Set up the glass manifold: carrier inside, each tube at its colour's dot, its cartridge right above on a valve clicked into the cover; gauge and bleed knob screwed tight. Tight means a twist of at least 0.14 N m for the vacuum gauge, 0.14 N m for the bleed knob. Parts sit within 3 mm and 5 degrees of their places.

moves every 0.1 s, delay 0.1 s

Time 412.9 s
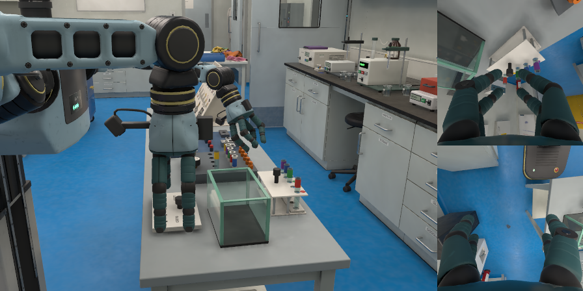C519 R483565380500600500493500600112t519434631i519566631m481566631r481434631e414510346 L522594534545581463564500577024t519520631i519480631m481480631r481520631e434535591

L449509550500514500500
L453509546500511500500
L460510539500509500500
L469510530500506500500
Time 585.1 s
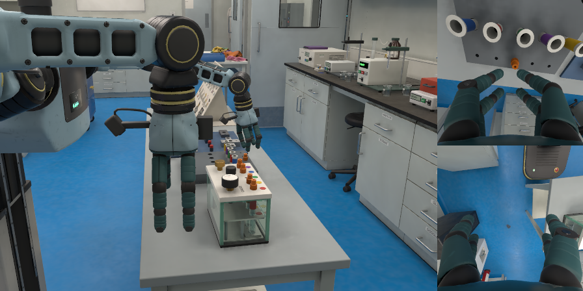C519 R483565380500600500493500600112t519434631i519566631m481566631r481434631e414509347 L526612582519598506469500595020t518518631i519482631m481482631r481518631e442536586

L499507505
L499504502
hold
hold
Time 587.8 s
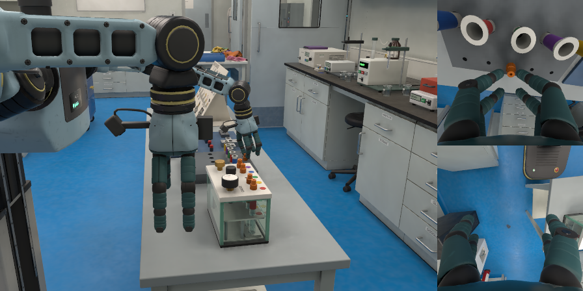C519 R483565380500600500493500600112t519434631i519566631m481566631r481434631e414509347 L526619584519598507468500595016t518516631i519484631m481484631r481516631e443539584

Lt500496500i500505500m500505500r500495500
Lt501500500i500502499m500501499r500499499
Lt500497499i500506498m500506498r500494498
Li500507497
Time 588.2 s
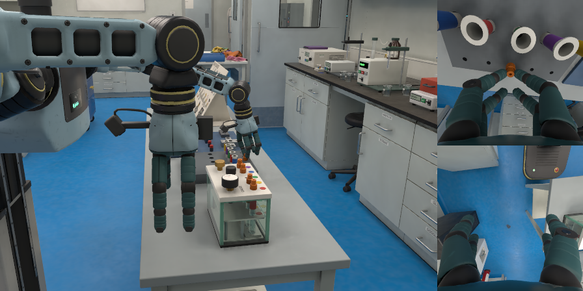C519 R483565380500600500493500600112t519434631i519566631m481566631r481434631e414509347 L526619584519598507468500595010t519514631i519488631m481488631r481512631e443539584

L499493500t500496499
L499484500t500496499m500503499r500497499
L499471500
L498460497500502500500
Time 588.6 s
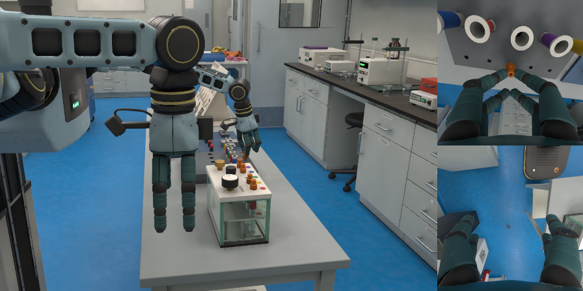C519 R483565380500600500493500600112t519434631i519566631m481566631r481434631e414509347 L526616584519598507468500595007t519513631i519489631m481493629r481508629e443539585

L498449488500505500500
L497441476500509500500
Re500501500 L496440459500512500500e498479502
L495444445500514500500e504481498
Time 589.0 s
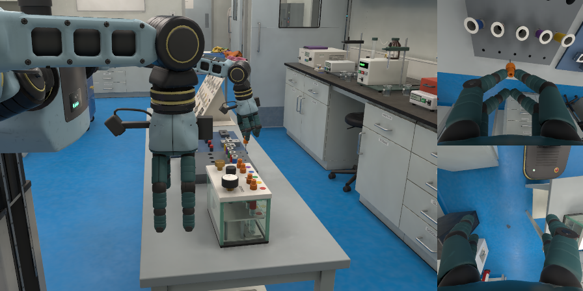C519 R483565380500600500493500600112t519434631i519566631m481566631r481434631e414509347 L526600579520598506474500596007t519513631i519489631m481493629r481508629e440534587

L494453433500516500500e508483494
L493461426500518501500e515487489
L493470421500520501500e519489485
L492476419499520501500e523490481
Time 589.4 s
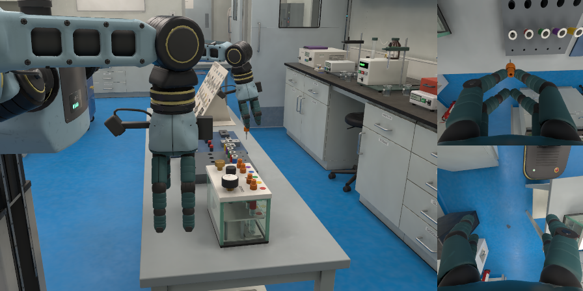C519 R483565380500600500493500600112t519434631i519566631m481566631r481434631e414509347 L525584558521598503492499600007t519513631i519489631m481493629r481508629e442528586

L492481417499521500500e527491476
L491483416499521500500e529492472
L491485416499521500500e530492468
L491487416499520500500e531492463
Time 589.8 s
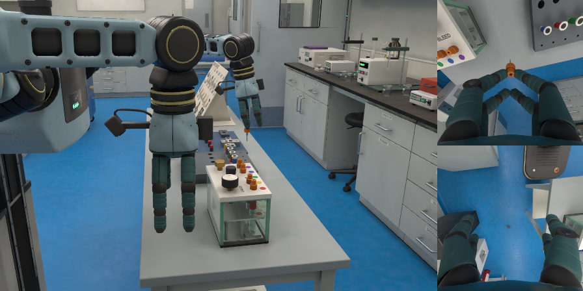C519 R483565380500600500493500600112t519434631i519566631m481566631r481434631e414509347 L523578530521598497515499599007t519513631i519489631m481493629r481508629e450525580

L491490416499519500500e531493458
L491493417499518500500
L491500422499516500500
L491508430499514500500
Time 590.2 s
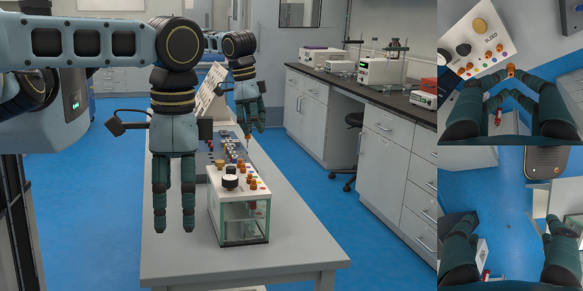C519 R483565380500600500493500600112t519434631i519566631m481566631r481434631e414509347 L522575502520598493536499593007t519513631i519489631m481493629r481508629e460522567

L493517447499511500500
L495523463499508500500
L497522479t500496499i501505499
L497519490499503500500
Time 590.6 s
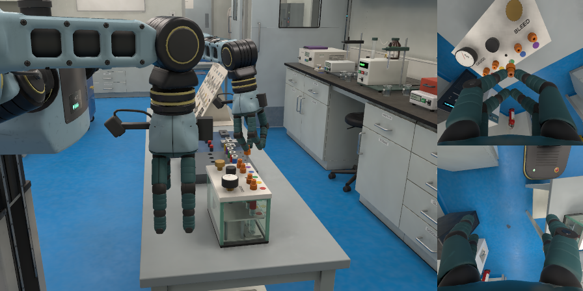C519 R483565379500600500493500600112t519434631i519566631m481566631r481434631e414509347 L520580484518598491547500588007t519513631i519489631m481493629r481508629e467524554

L498514497
L499510499500501499500
L499506500e500499499
hold
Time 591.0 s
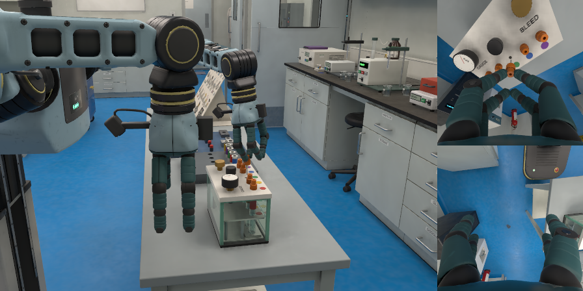C519 R483565380500600500493500600112t519434631i519566631m481566631r481434631e414509347 L520585482518598490549500587007t519512631i519489631m481493629r481508629e468527552

hold
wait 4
L499499502
hold
hold
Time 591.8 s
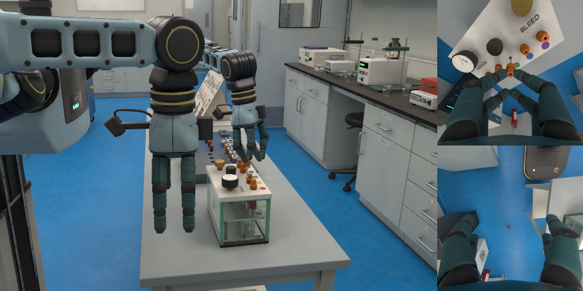C519 R483565380500600500493500600112t519434631i519566631m481566631r481434631e414509347 L520586482518598490549500587007t519512631i519489631m481493629r481508629e468526552

hold
L498500501499500501500
L498501501
L498502501
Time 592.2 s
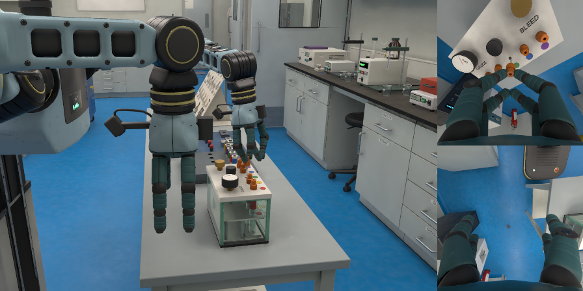C519 R483565380500600500493500600112t519434631i519566631m481566631r481434631e414509347 L520586483518598490549500587007t519512631i519489631m481493629r481508629e468526552

L499503501499500500500
L499507501
L499510501
L499513501
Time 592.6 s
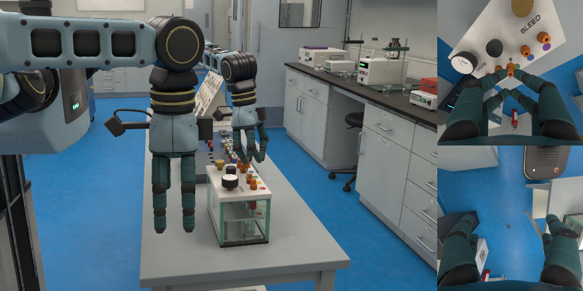C519 R483565380500600500493500600112t519434631i519566631m481566631r481434631e414509347 L520587483518598489549501587007t519512631i519489631m481493629r481508629e468527553

L499514501
L499514501
L498512501
L498510501t500496498i501506497
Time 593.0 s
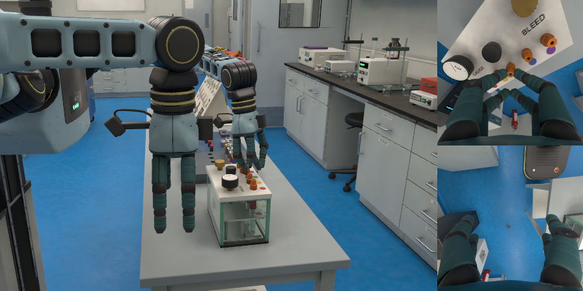C519 R483565380500600500493500600112t519434631i519566631m481566631r481434631e414509347 L520592483517598489549501587007t519512631i519489631m481493629r481508629e468529553

L499507501i501506497
L499504501i501506498
L499502501i501505498
L499500501i501505498
